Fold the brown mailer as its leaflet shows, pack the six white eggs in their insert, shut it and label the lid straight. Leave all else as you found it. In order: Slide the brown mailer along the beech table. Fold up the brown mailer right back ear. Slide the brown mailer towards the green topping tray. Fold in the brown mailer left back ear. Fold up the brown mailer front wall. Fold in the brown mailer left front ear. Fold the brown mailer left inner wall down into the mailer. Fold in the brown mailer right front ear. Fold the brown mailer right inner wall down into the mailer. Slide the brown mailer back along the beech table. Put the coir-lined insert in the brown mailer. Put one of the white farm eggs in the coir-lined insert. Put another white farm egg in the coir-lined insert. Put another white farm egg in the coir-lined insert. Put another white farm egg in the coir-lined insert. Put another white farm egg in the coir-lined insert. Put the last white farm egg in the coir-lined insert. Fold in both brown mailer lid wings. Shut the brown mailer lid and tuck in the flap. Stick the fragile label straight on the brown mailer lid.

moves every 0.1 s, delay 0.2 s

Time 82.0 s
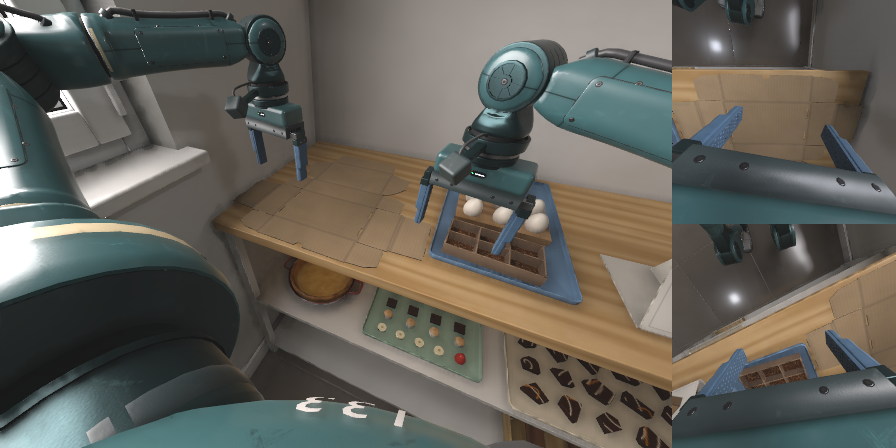C540 R549570324500600500420500561110e590525262 L472565369500600499421501561110e412512323 E537540

hold
R500498500 L500498500
R500492500e500492500 L500492500e500492500
R500485500e500484500 L500485500e500484500
R500478500e500479500 L500479500e500479500
R500474500e499477500 L500474500e501477500
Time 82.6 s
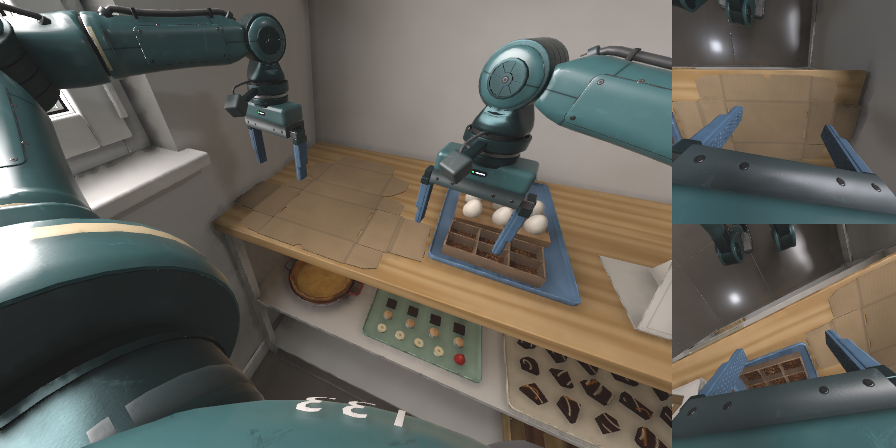C540 R548569324500600500420500561110e590526262 L472564369500600499421501561110e412513323 E537540

R500475500e499477500 L500474500e501477499
R500480500e500480500 L500480500e500480500
R500481500e500480500 L500481500e500481500
R500481500e500481500 L500481500e500481500
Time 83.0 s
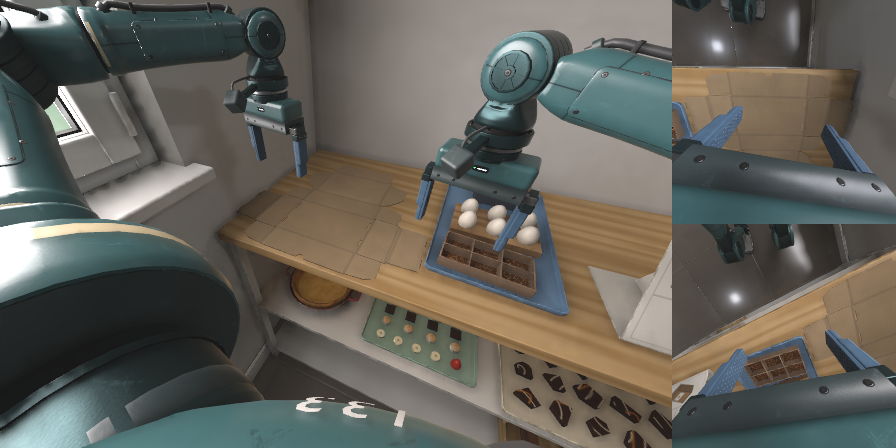C540 R549568324500600500420500561110e589525262 L472562369500600499421501561110e413512323 E537540

R500481500e500481500 L500481500e500481500
R500481500e500481500 L500481500e500481500
R500481500e500481500 L500481500e500481500
R500481500e500482500 L500481500e500481500
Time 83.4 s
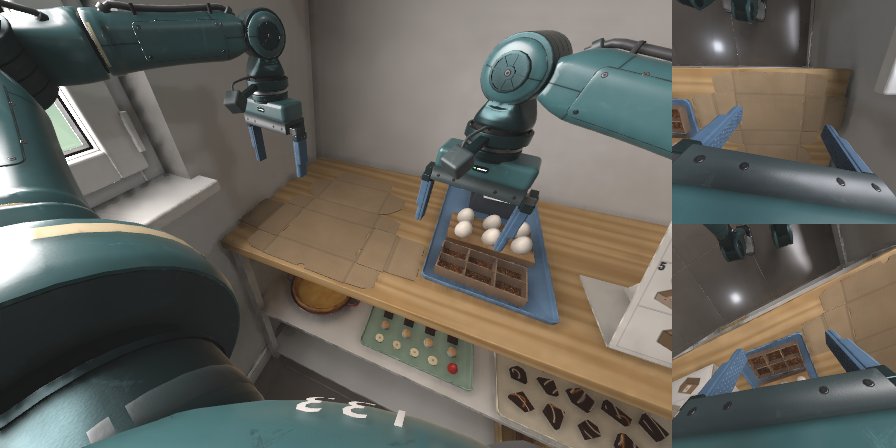C540 R549568324500600500420500561110e589525262 L472563369500600499421501561110e413512323 E537540

R500485500e501483500 L500485500e499483501
R500492500e501488500 L500492500e499487501
hold
hold
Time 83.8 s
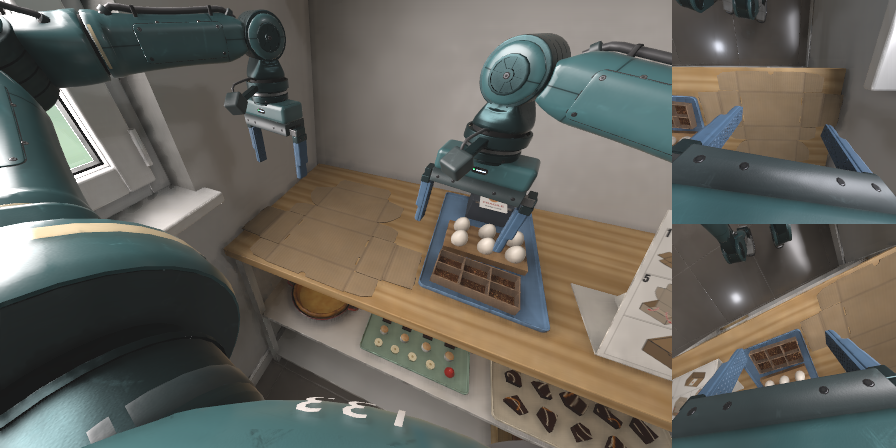C540 R548569324500600500420500561110e590525262 L472564369500600499421501561110e412512323 E537540

hold
hold
hold
E490503
E464512
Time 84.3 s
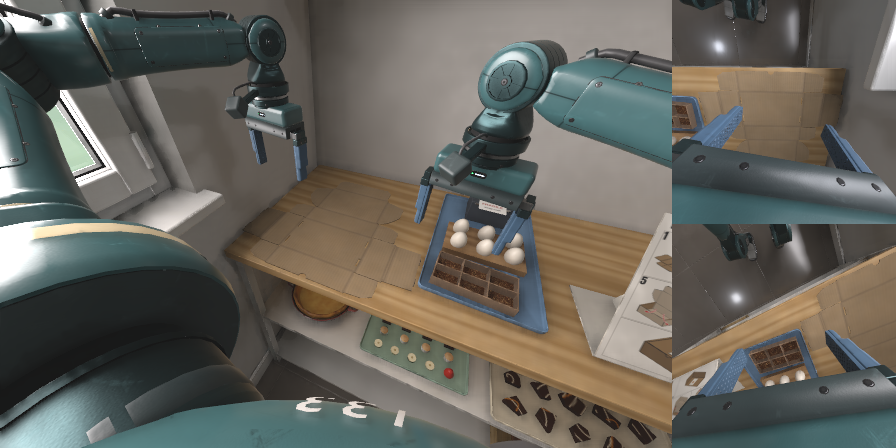C540 R549570324500600500420500561110e590525262 L472565369500600499421501561110e412512323 E537540

E432522
E406530
E398533
E412529
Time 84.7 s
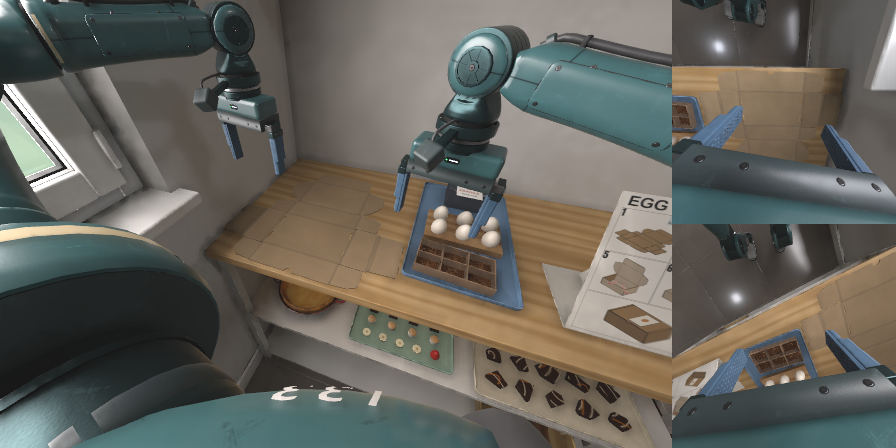C543 R537569329500600500414500550110e585524273 L455564365500600499414501551110e401511312 E530542

E443519
hold
hold
hold
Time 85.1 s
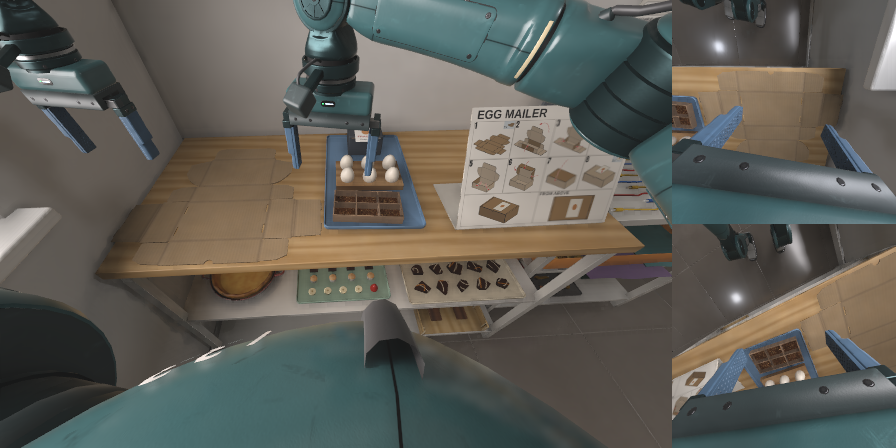C550 R496566337500600500401500514110e563522304 L407561339501600500401501515110e378508270 E508549

hold
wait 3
R499500501
R498501503502499501500
R497502506504497503500
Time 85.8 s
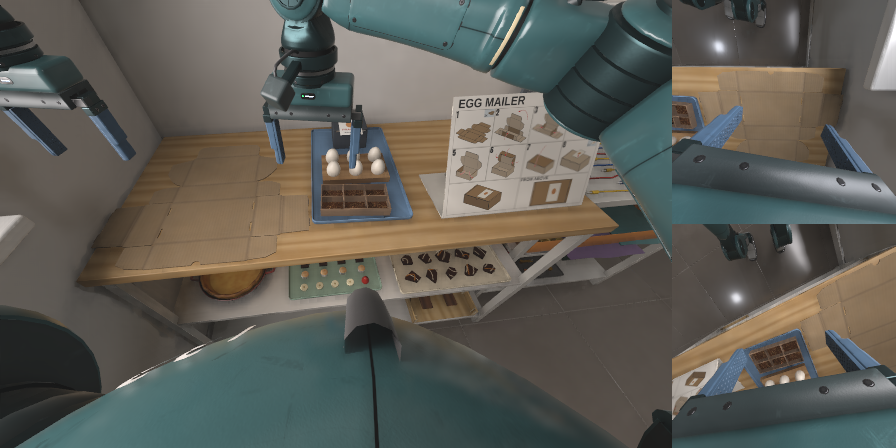C550 R493566337500600500401500510110e560521306 L403561335501600500401501511110e377508266 E506550

R495503509505495505500
R492504512506494506500
R490505516509492507500
R489504519511490508500
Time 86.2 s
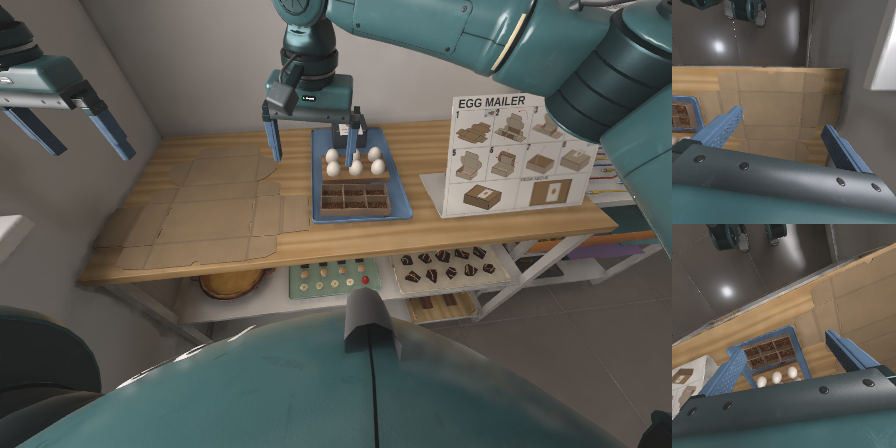C550 R491567340495600506400495505110e561522306 L403561335501600500401501511110e376508266 E506550

R488502521513489509500
R486500523516488510500
R484497525519485511500
R483494526522483511500
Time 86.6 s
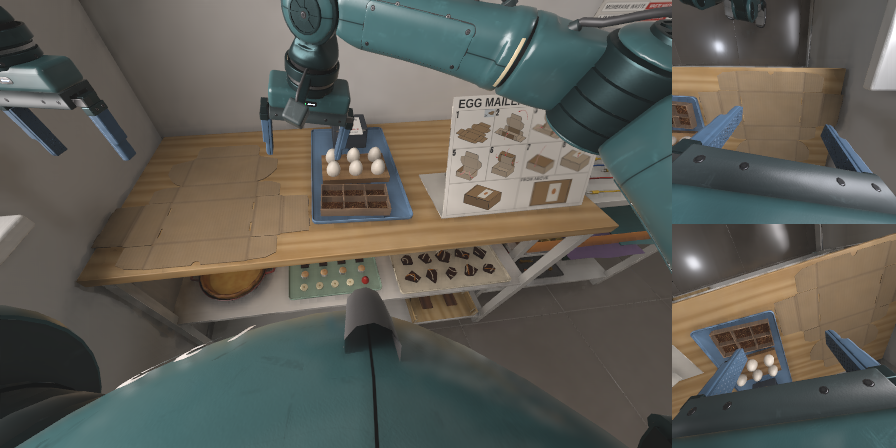C550 R486569349481596521402483488110e563525307 L403561335501600500401501511110e376508266 E506550

R483490527524482510500
R484484526528481509500
R484477524532479508500
R487471522536478506500e517515498
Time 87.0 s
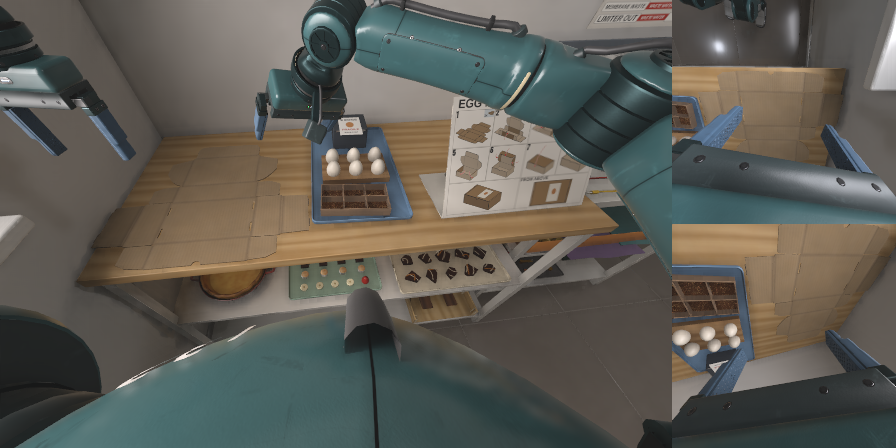C550 R477564362456577546415480452110e570531307 L403561335501600500401501511110e377508266 E506550

R490465519541478503500e518514497
R493459513547477499500e519511496
R497454506552477495500e520509495
R501453498555479491500e521508494
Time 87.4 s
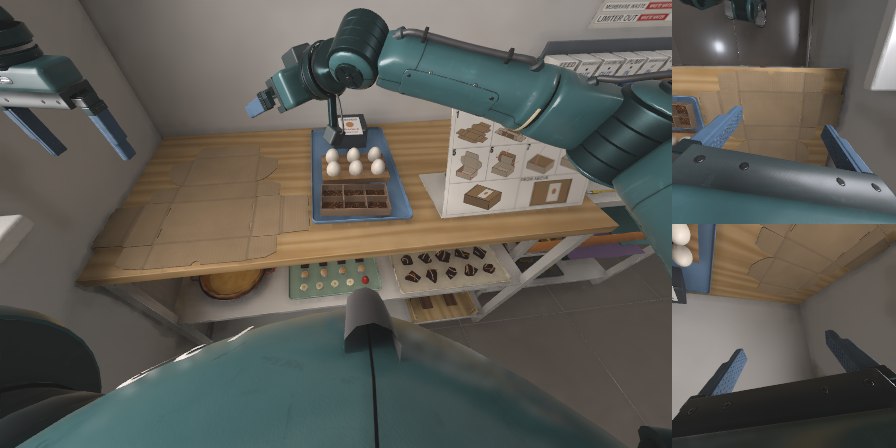C550 R473552369436545562434510425110e575536306 L403561335501600500401501511110e377508266 E506550

R504456489557481488500e520507494
R505461480560482484500e521505493
R506471473560483482500
R507480467561484480500
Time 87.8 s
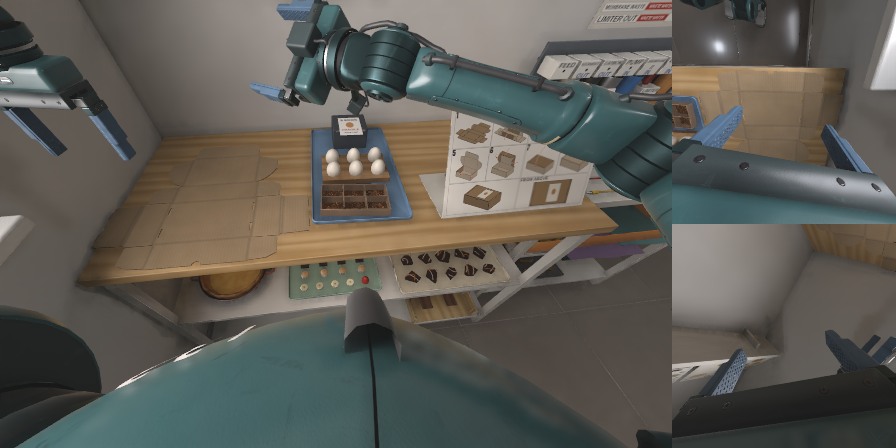C550 R473533367419504559465577446110e584539303 L403561335501600500401501511110e377508266 E506550

R507491462561485479500
R508503458560484478500
R511516458559484477500
R514526460557483476500
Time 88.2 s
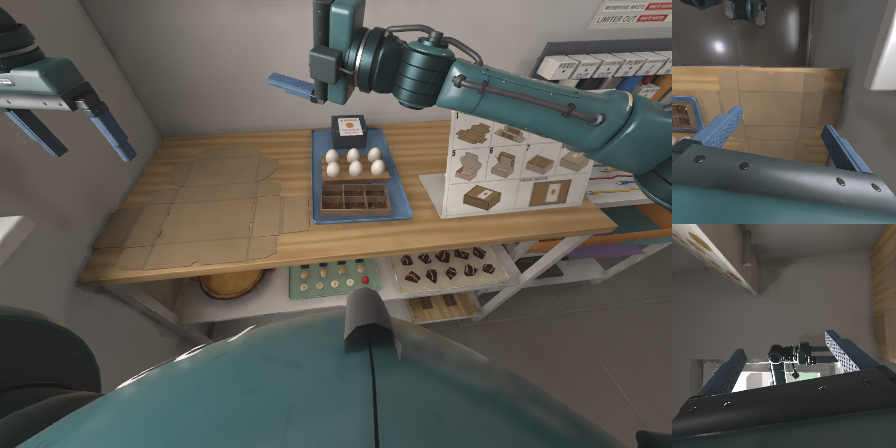C550 R476526351406489532498596528110e593539299 L403562335501600500401501511110e376508266 E506550

R518536464554482476500
R523543469552481475500e516500489 Le501500500
R528549474549480475500e514501490
R534551481546479474500e516499488
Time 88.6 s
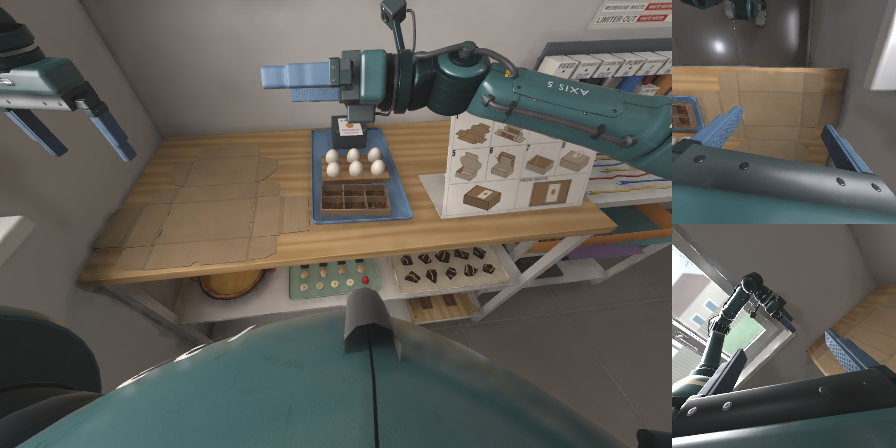C550 R483539335401510504508540591110e601538295 L403561335501600500401501511110e376508266 E506550

R538551487541479474500e515498488
R542550492537479474500e513499489
R545546497532479474500e510499491
R548541501528480474500e511499490
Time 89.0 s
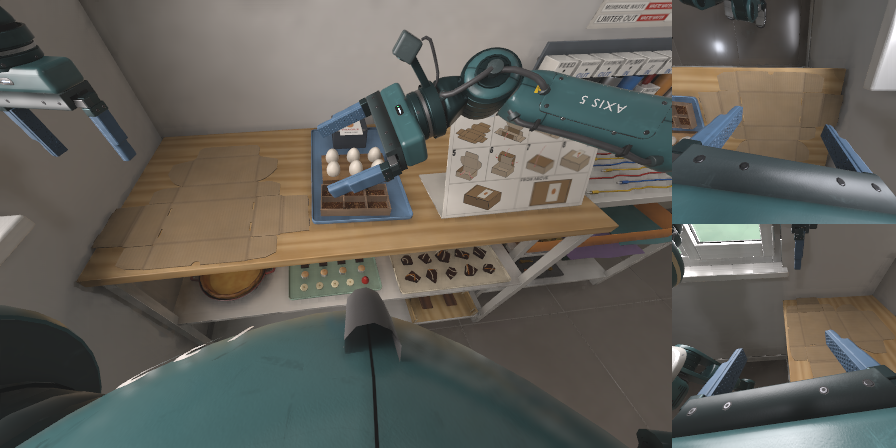C550 R499560327413549494480476595110e608538289 L403561335501600499401501511110e377508266 E506550

R548536503525482475500e510497490
R548531505521483476500e509499491
R546525506517484477500e508500492
R543520506514486479500e506497493
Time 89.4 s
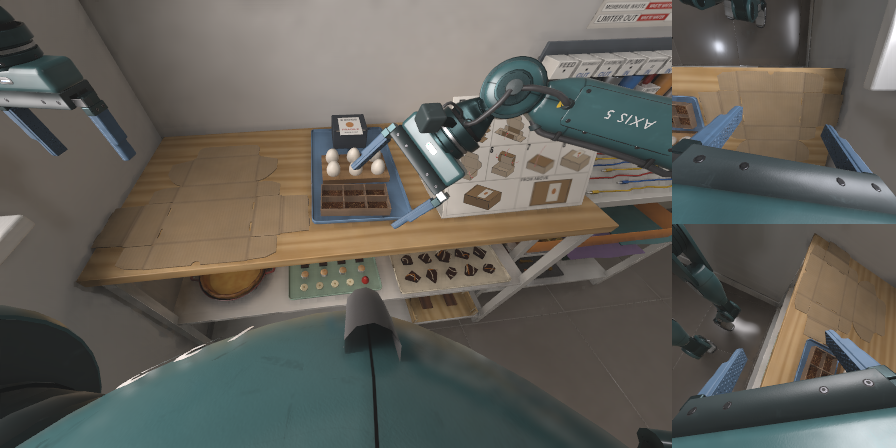C550 R519578327439579499442456568110e613538284 L403561335501600499401501511110e377508266 E506550

R540516506512488481500e505498494
R535511506509490484500e504500495
R530508504507491486500e503499496
R524506503505493488500e504501496
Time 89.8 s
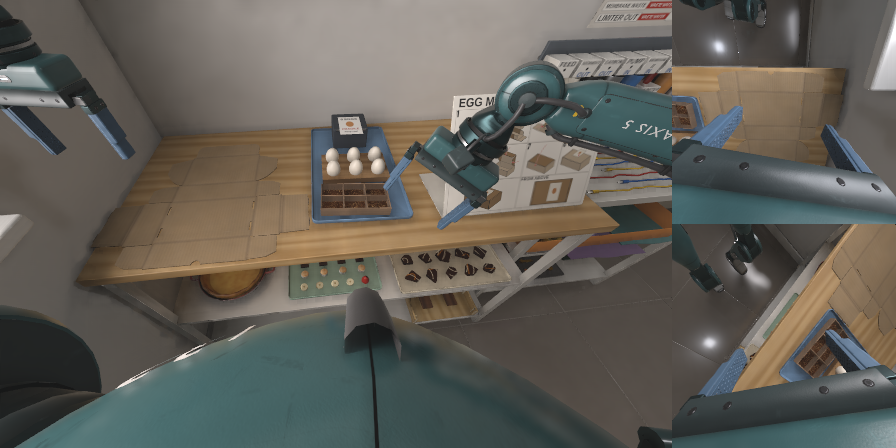C550 R538586329465593506418466545110e617538281 L403561336501600500401501511110e377508266 E506550

R518503503504495491500
R512503502502497495500
R506502501501499497500
hold
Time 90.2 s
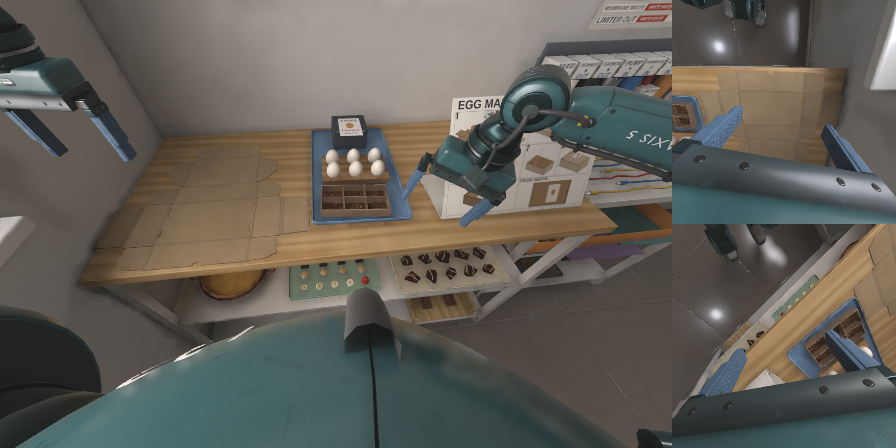C550 R548589331479597511409476535110e618539279 L403562336501600500401501511110e377508266 E506550

hold
R500500500
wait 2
L499502500
L496505500501501501500
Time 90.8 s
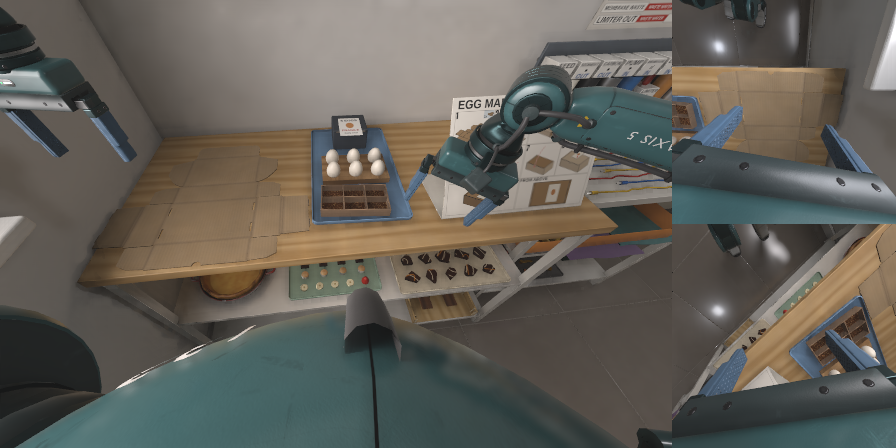C550 R549589331480597511409478534110e618538279 L403562335501600500401501511110e377508266 E506550

L493510501502502502500
L491515501502503502500
L489520502502504502500
L487523503504506503500
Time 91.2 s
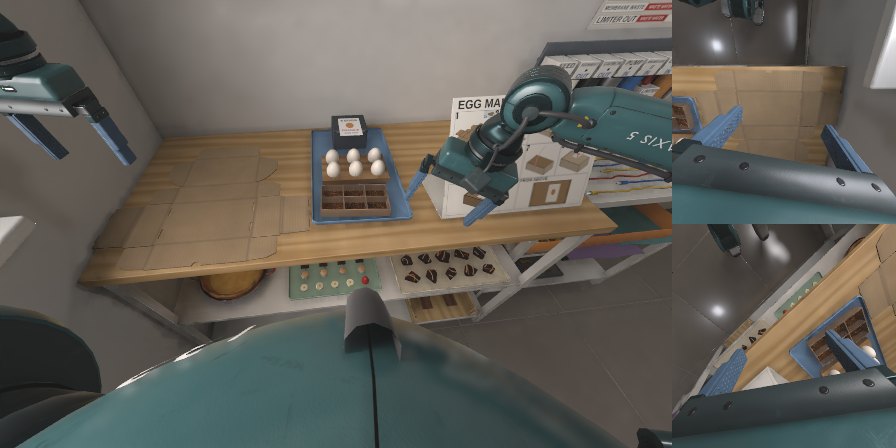C550 R548589331480597511409478534110e618538279 L402564336499600501401499513110e376510265 E506550

L487526503505508504500e493515493
L489528505507511504500e493515491
L492526509510515504500e492517489
L497519515514520504500e493516489
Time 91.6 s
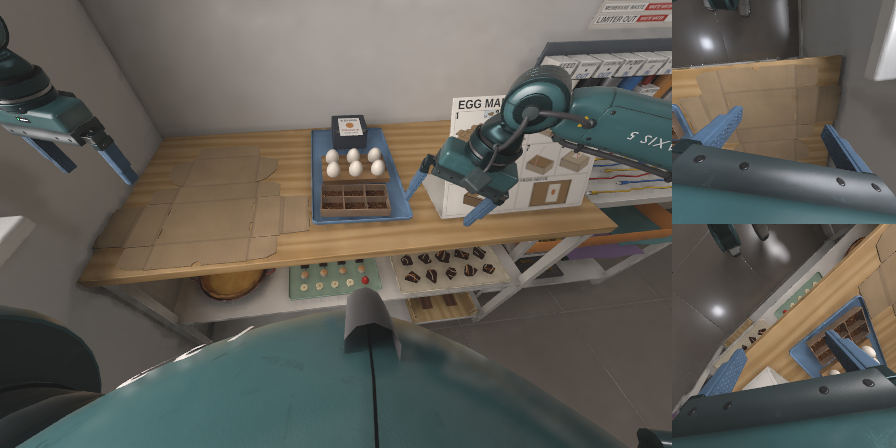C550 R549589331480597511409478534110e618538279 L397574337495600507402494521110e373515263 E506550

L503507521517523504500e494513489
L509494526519524505500e496508491
L514484528521524505500e497505491
L518477528523526506500e497504490
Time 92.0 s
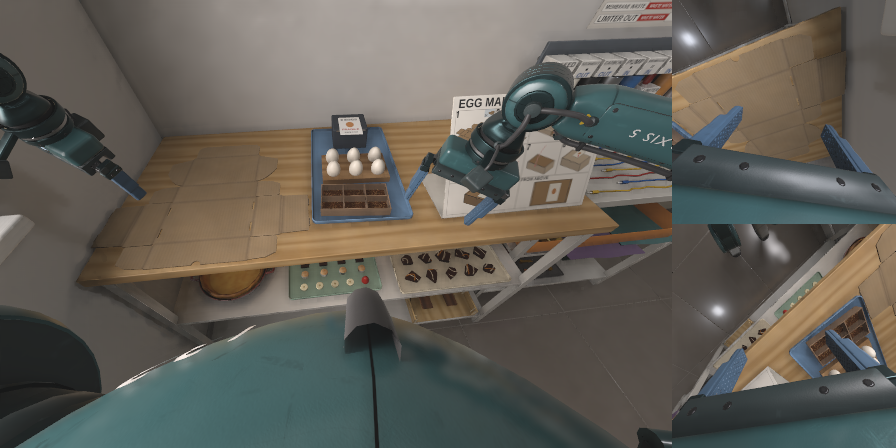C550 R549588331480597511409478534110e618538279 L396581343495596528413482545110e370521259 E506550

L522471527525527507500e497505490
L526466525527528509500e497506490
L530462522529529511500
L531458519530528513500e497509492
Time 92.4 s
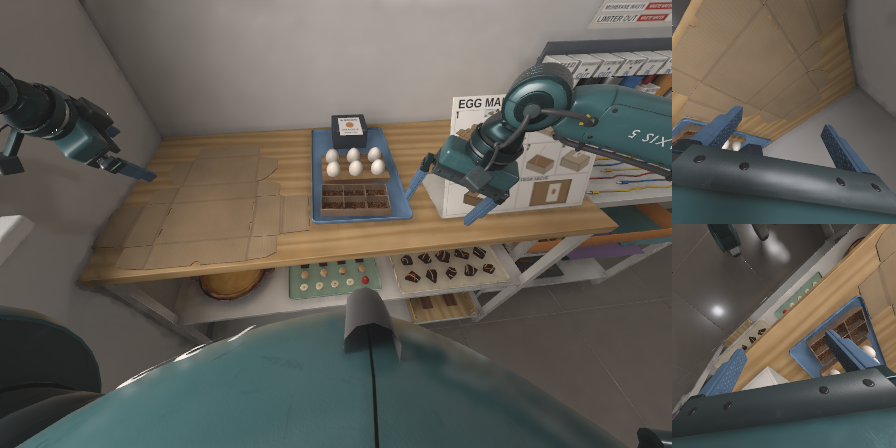C550 R549588331480597511409478534110e618538279 L403572355504580559438455564110e369523255 E506550

L530458517532526514500e497514495
L527461517534524516500e497519499
L526465517535522517500e497526505
L528471515534519518500e499528511
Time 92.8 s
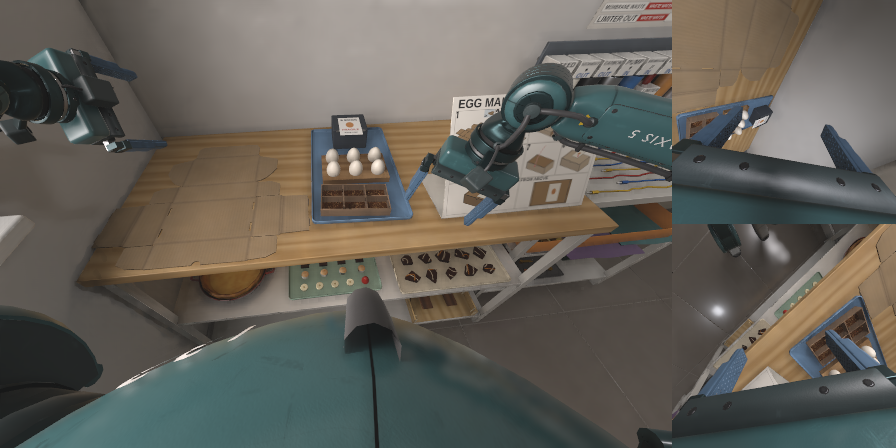C550 R548588331480597511409478534110e618538279 L416554364522549584476419554110e367528252 E506550

L533475511534519519500e501528516
L541479505533520520500
L550481498534520522500e505524524
L558485491534521523500
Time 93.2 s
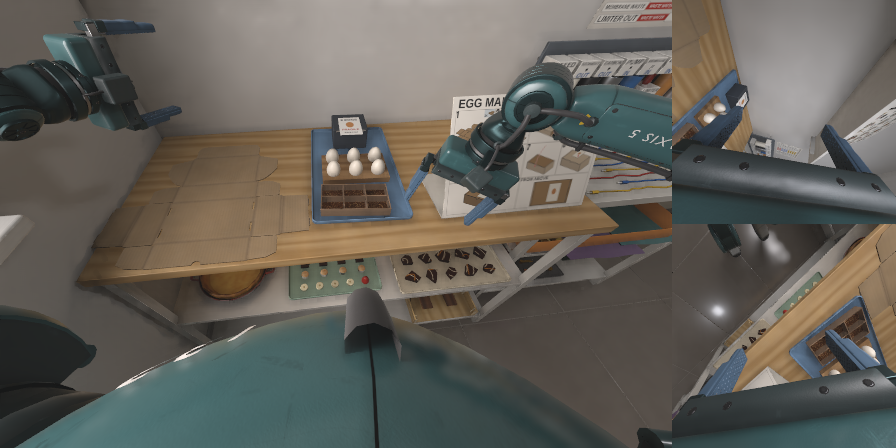C550 R549588331480597511409478534110e618538279 L430541370542511590512401507110e367539256 E506550

L566490483535524525500
L568497476535524526500
L567505470535525526500
L565513465534526527500
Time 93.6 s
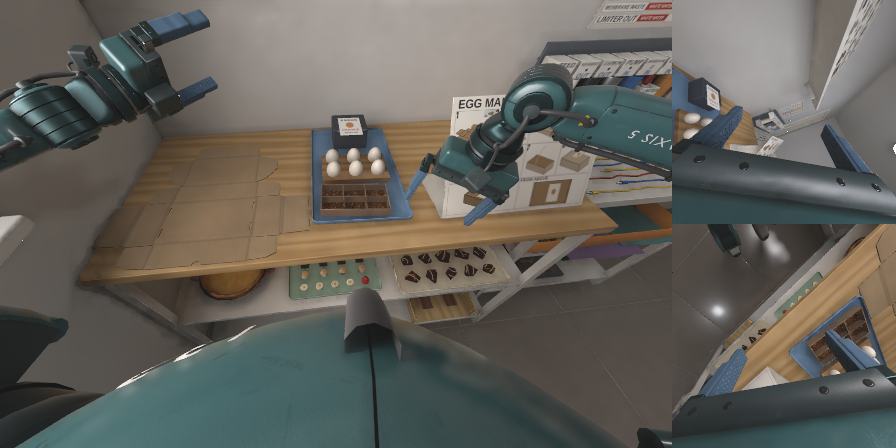C550 R548589331480597511409478534110e618538279 L454535366570488570536421450110e370548267 E506550

L561522462534526528500
L554530461534526528500e516494530
L545537462533527528500e517491529
L535542465532527529500e518486528
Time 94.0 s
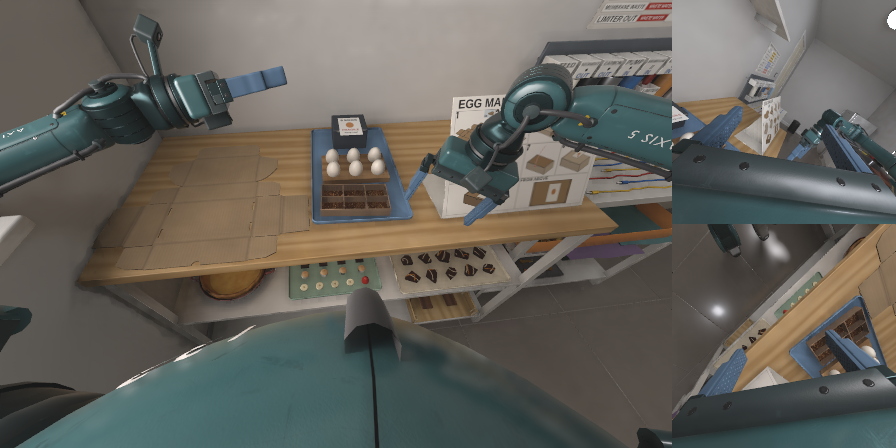C550 R548589331480597511409478534110e618538279 L483540351595494532529475408110e377550281 E506550

L524546470531526529500e519483526
L513548476529525529500e518480523
L503548483528524530500e517481520
L494546491527523530500e518479518
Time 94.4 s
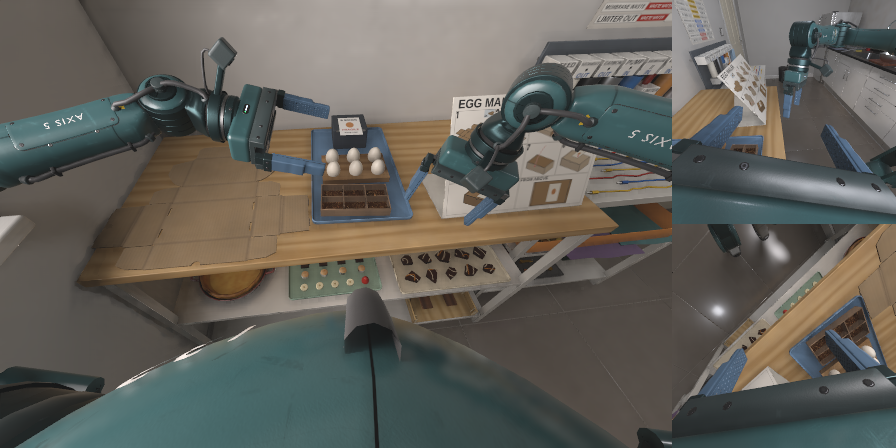C550 R548589331480597511409478534110e618538279 L499557335596528497489529405110e384544293 E506550

L486541499524522529500e518476516
L480535506522520528500e518477514
L476529511520517527500e515477510
L473523514519515526500e514479508
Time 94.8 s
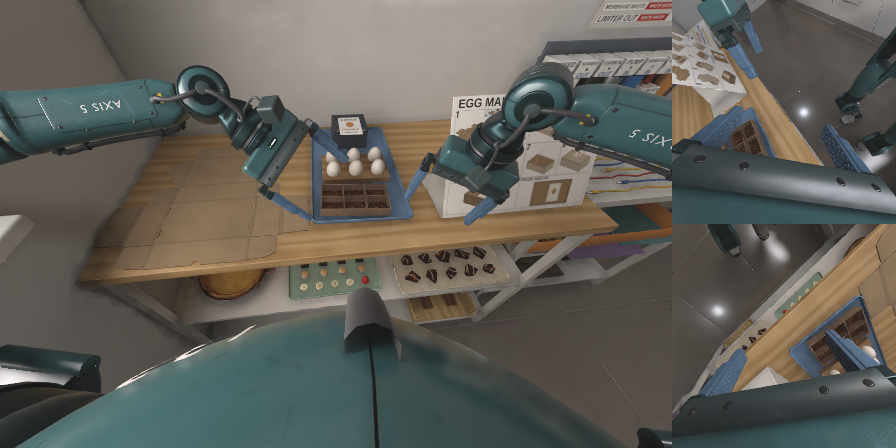C550 R548588331480597511409478534110e618538279 L496579331566574488436547438110e394533302 E506550

L472516516517514524500e513480506
L473510518514512522500e512482505
L475505518513510520500e511484504
L477502517511508518500e510485503
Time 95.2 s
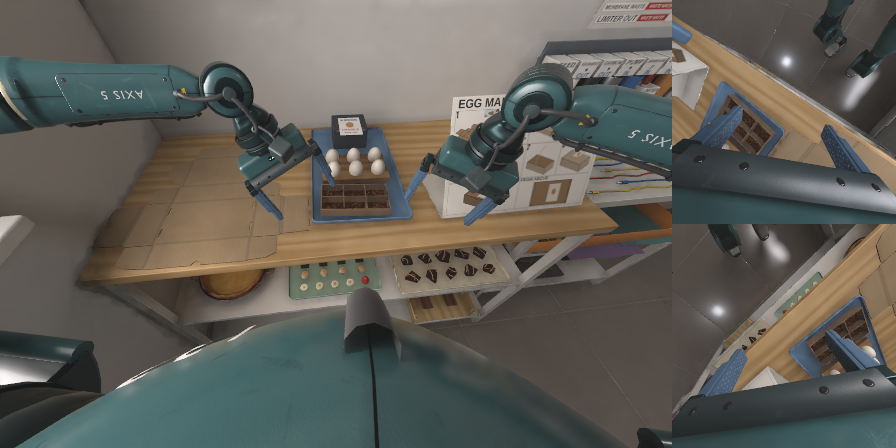C550 R548588331480597511409478534110e618538279 L485588337537593498413534465110e398526304 E506550

L480500515509506515500e509487502
L483498513507505512500
L488498509505504509500
L492498506504502506500
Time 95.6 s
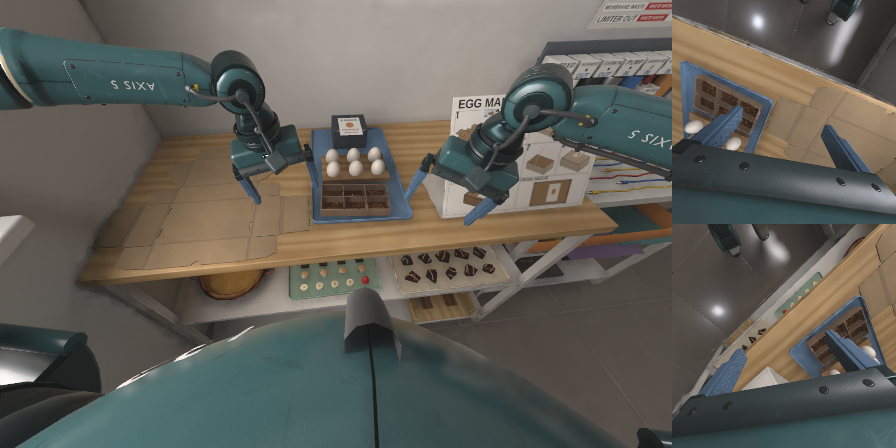C550 R548589331480597511409478534110e618538279 L475589345511599512403513481110e402520306 E506550

L496499503502501503500
hold
hold
hold
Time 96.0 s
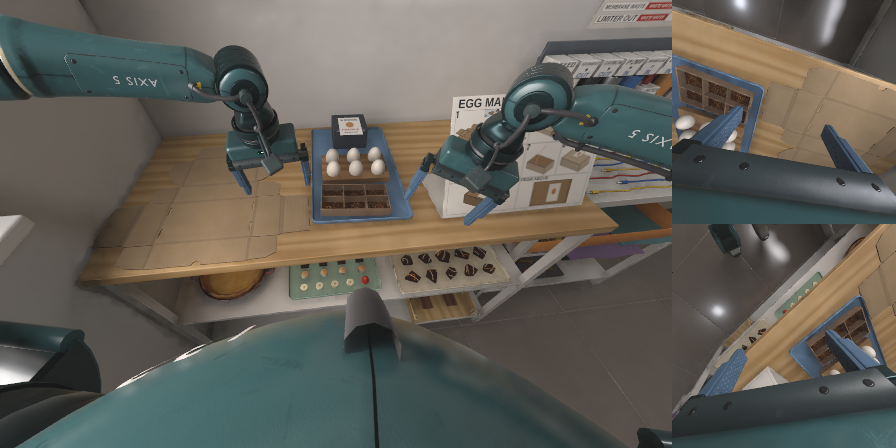C550 R549588331480597511409478534110e618538279 L471588348502598517401505485110e404518306 E506550

B501500505
B503499517
B505497531
B507496544
B509496555
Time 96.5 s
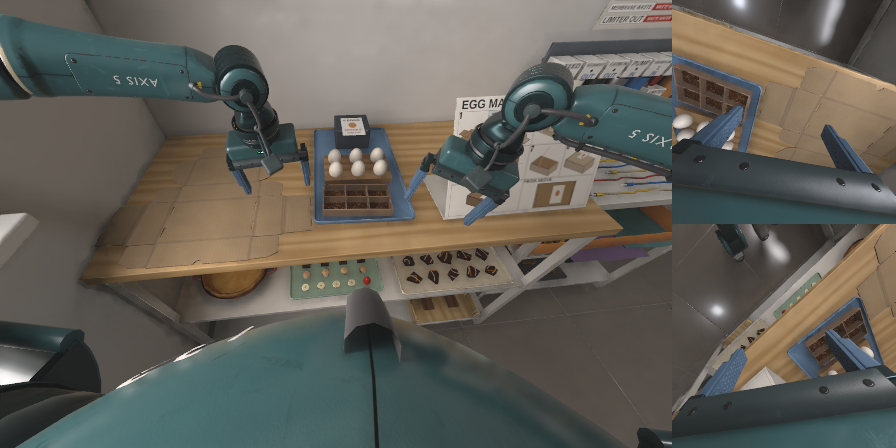C550 R548588331480597511409478534110e618538279 L471588348502598517401505485110e404518306 E506550

B511495564
B513495570
B513495574
B513495574
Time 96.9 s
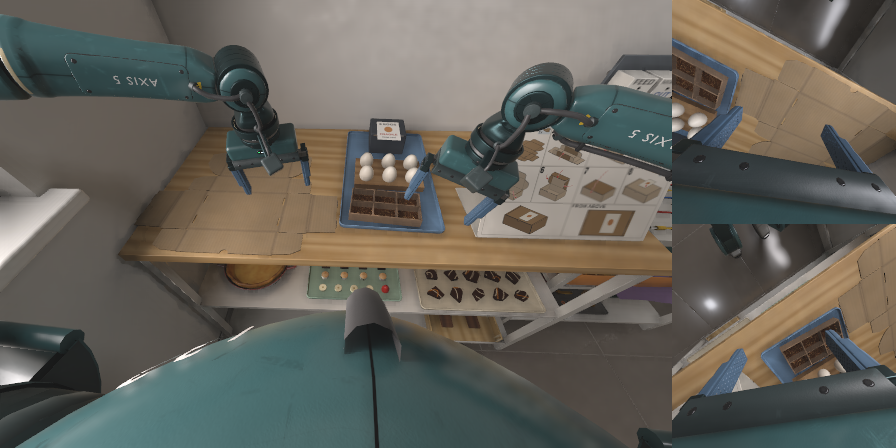C550 R548588331480597511409478534110e618538279 L471588348502598517401505485110e404518306 E506550

B512494571
B511495566
B510496558
B508496549
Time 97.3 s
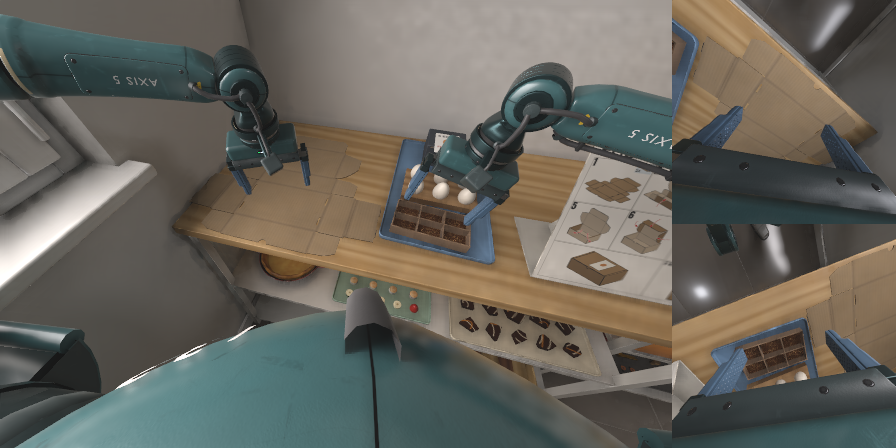C550 R549588331480597511409478534110e618538279 L471588348502598517401505485110e404518306 E506550

B506497537
B504498523
hold
hold
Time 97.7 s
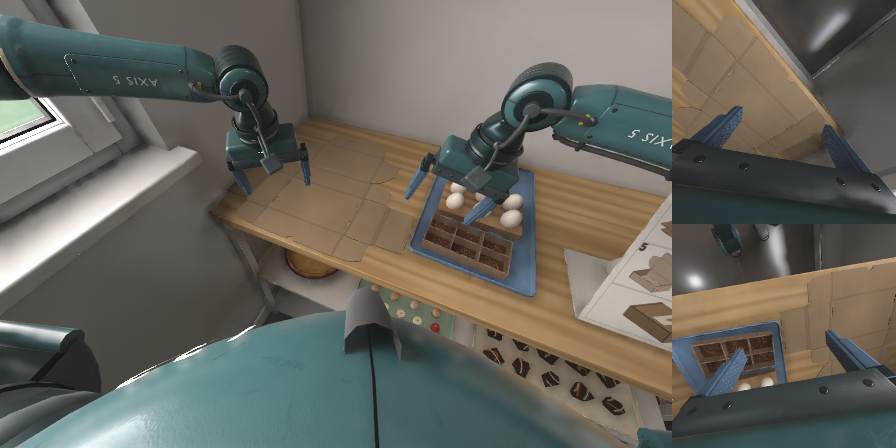C550 R549588331480597511409478534110e618538279 L471588347502599517401505485110e404518306 E506550

hold
hold
hold
R496505508502505507490 L504511513501507500490
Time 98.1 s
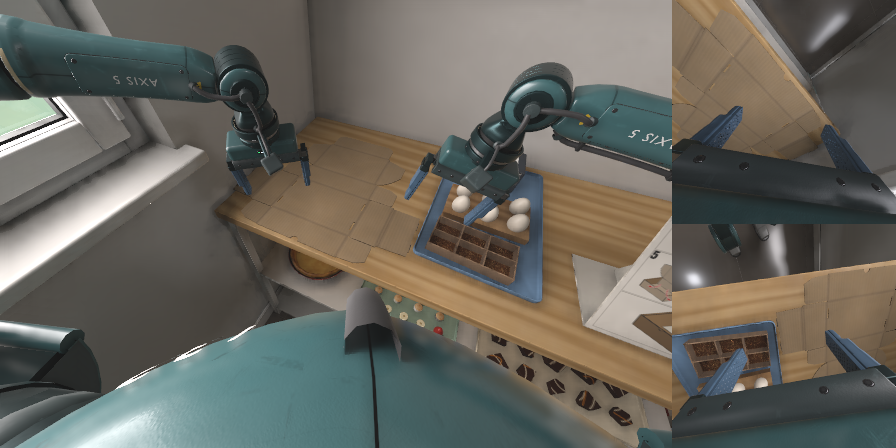C550 R548588331480597511409478534110e618538279 L471588348502598517401505485110e404518306 E506550

R492510515504510515500 L508523527502514501500
R491512519504512518500 L510528532502517501500
R491512519505512518500 L510527532502517501500
R491511519505513518500 L509526532502517501500
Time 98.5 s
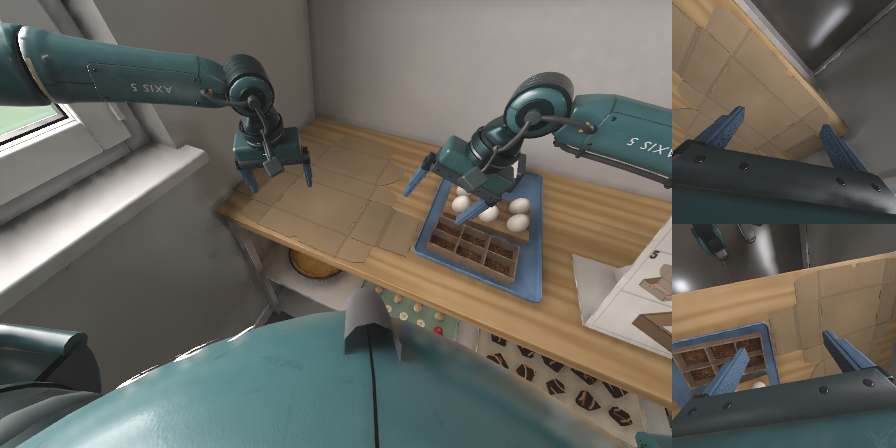C550 R547590334471594515414467540100e620541277 L473593353503598518400504495100e407521309 E506550

R491511519505513518500 L510526531502517501500
R492511519505512518500 L510527532502517501500
R492510519505512518500 L510527532502517501500
R492510519505512518500 L510529531503515501500
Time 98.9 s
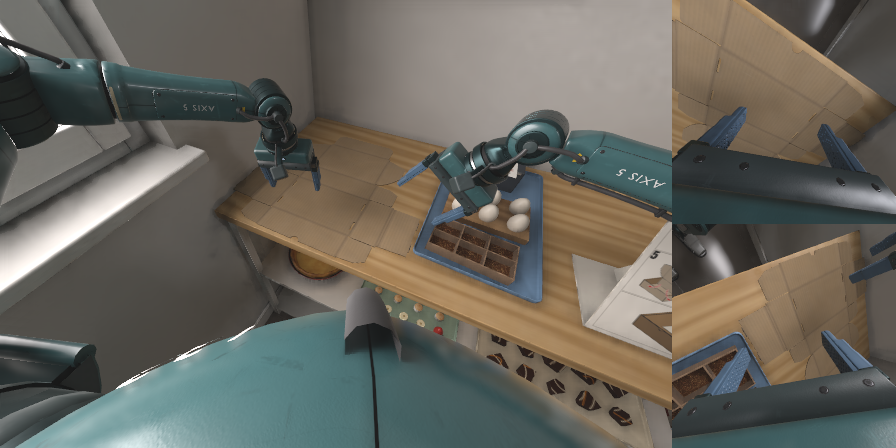C550 R543595342451582529435444551100e622548273 L478605367507598519402503521100e415529314 E506550

R493510519505512518500 L510531528503513501500
R493510518505512518500 L508534523501508500500
R493509519505513518500 L507536518
R493509519505513517500 L505530510501500500500
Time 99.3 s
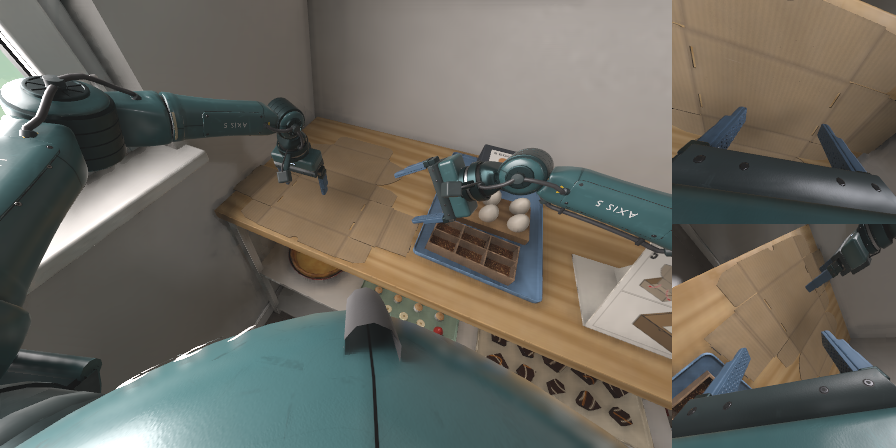C550 R539600351438564545463426556100e622556270 L482617380509598520410500543100e426540319 E506550

R494509517505511516500e494516501 L502521504
R497506510503507510500 L500510501
hold
hold
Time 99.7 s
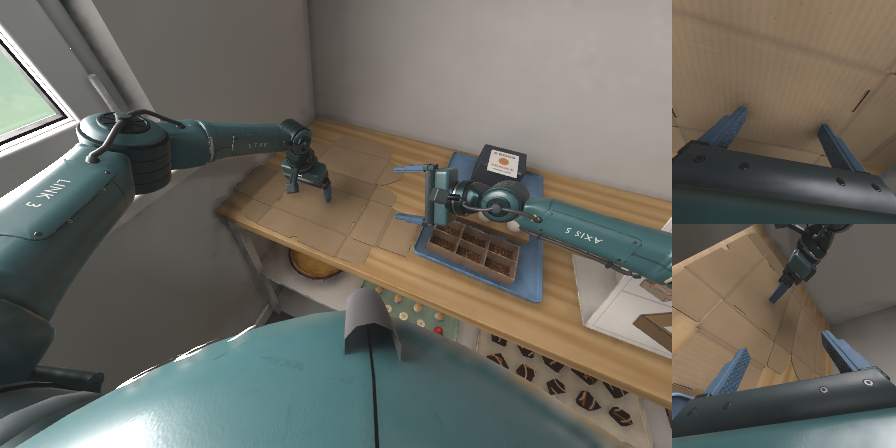C550 R536604359433544560494416554100e620564269 L484630385510598520411500545100e434550319 E506550

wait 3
R500500501
R500500502
hold
R500501501500500501500
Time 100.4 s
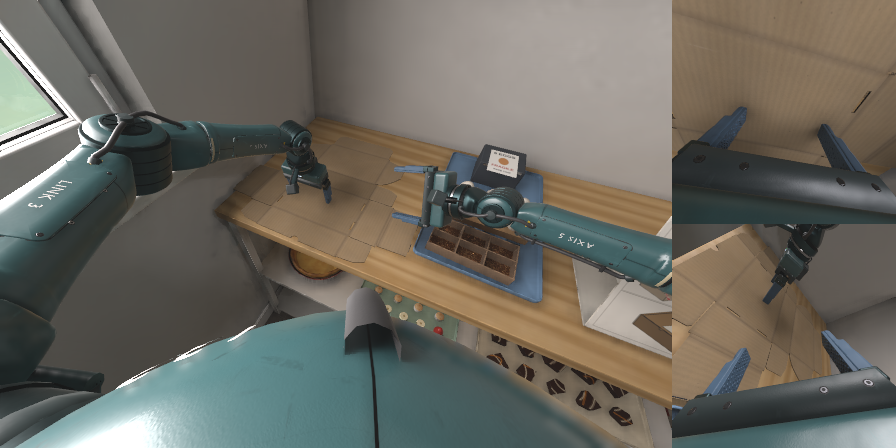C550 R536604360434541562498416553100e620565270 L485630385510597520411500545100e434550320 E506550

hold
R501501500500500500500 L499504499
L496504491
L491504482
